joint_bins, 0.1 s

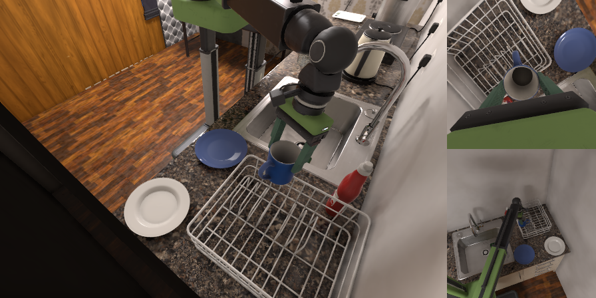R joints -56 282 -8 -88 80, 531 652 1132, 13 -6 -99, -40 -91 0, 78. Torso joints 885. Camera 901 735 1558, -53 -39 -76, -59 81 -1

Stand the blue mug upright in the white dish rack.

131 130 129 130 111 128 128
